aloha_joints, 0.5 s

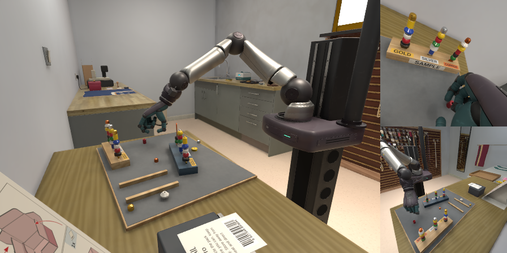R joints 58 54 61 95 -78 32 50, 629 -128 62, 2 11 -99, 98 -20 0, 17, tips 17 25 106, 17 69 107, 6 44 74, -10 41 65, -22 41 58. Torso joints 659. Base. Camera 703 667 334, -27 -92 -30, -96 29 -2
[1.013, 0.944, 1.073, 1.655, -1.358, 0.550, 0.876, 0.18, 0.017, 0.025, 0.106, 0.017, 0.069, 0.107, 0.006, 0.044, 0.074, -0.010, 0.041, 0.065, -0.022, 0.041, 0.058, 0.659, 0.000, 0.000, 0.000]

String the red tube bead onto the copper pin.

[0.945, 1.051, 0.986, 1.491, -1.380, 0.537, 0.853, 0.18, 0.017, 0.025, 0.106, 0.017, 0.069, 0.107, 0.006, 0.044, 0.074, -0.010, 0.041, 0.065, -0.022, 0.039, 0.059, 0.659, 0.000, 0.000, 0.000]
